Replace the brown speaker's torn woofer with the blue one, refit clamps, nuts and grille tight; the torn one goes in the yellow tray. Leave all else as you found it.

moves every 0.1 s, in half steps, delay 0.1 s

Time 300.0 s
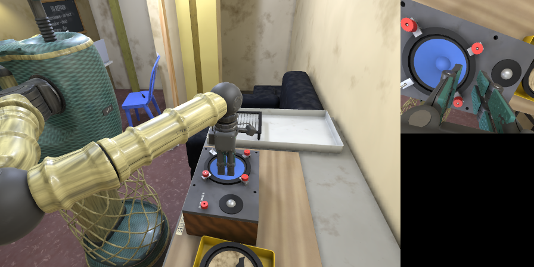C534 R511621381500600500490500400030e420565305

R460500447500404502500e444510466
R458500447500404502500e440506466
R458498445500406500500e444504472
R458500445500404500500e440504472
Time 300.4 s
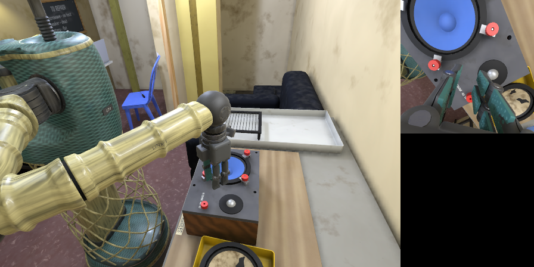C534 R502622370500600500558500419030e408567298

R460500447500404502500e442504474
R467508457500418502500e451508478
R478524472500442500500e467518486
R489524485500468500500e482514493
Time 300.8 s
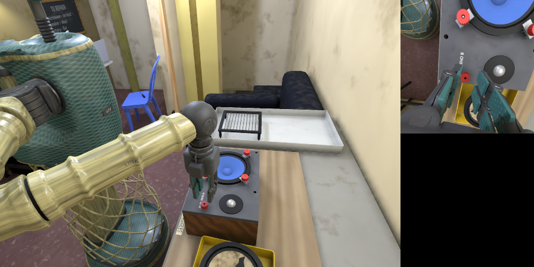C534 R494624358500600500596500473030e394569292

R496514496500488502500e494502498
Re500496500
hold
hold
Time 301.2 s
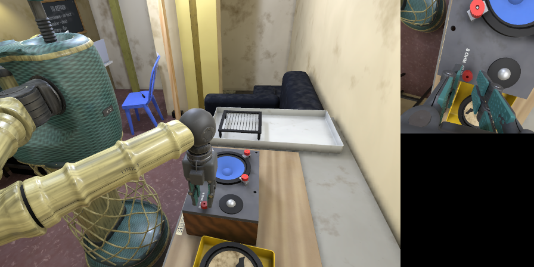C534 R493626358499600500598501478030e393569291

R500508502
R500520500
R500528500
R500528502
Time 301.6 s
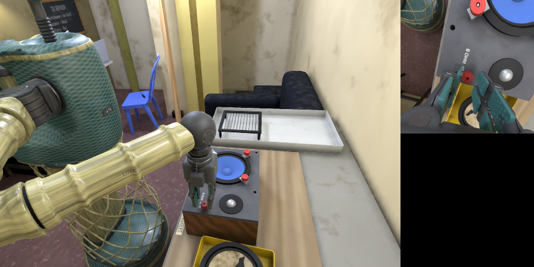C534 R493628358499600500598501478030e393570291

R500520502
R502512502e498512498
R502506502
R500504502
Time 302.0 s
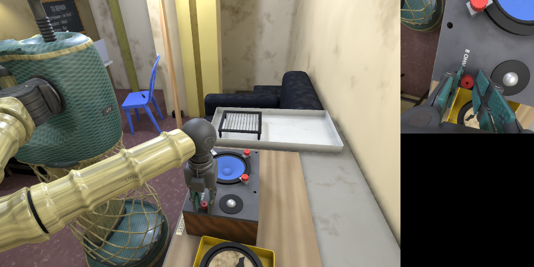C534 R494632358499600500598501478030e393572291

hold
R500498500500500500470
R500498500
hold
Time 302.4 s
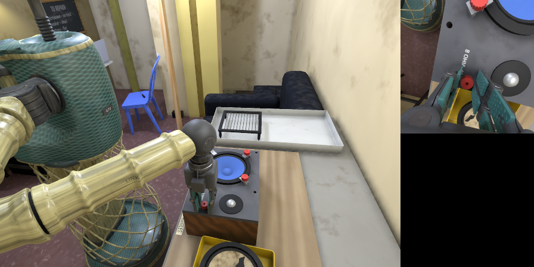C534 R494633358499600500598501478022e393572291

hold
hold
hold
R500480502500496500500
R500458506500488500500
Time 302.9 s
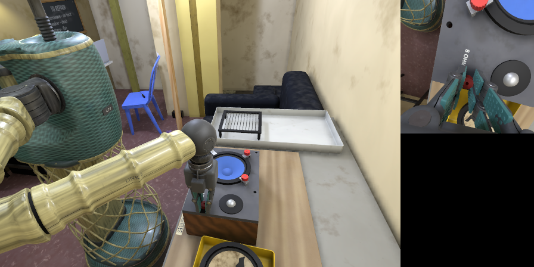C534 R494633358499600500598501478015e393572291

R504448528500458500500e518484507
R508452557500428500500e535484515
R512464579500410500500e554486524
R513478591500402500500e562488529
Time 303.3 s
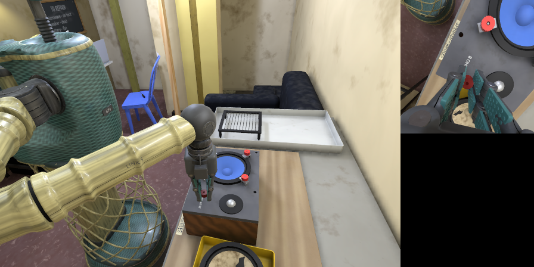C534 R494624363500600500600500508015e397569293

R513492595502402500500e564498531
R513496595502402500500e564502533
R513498595502400500500e565498537
R513500597502400500500e567498541
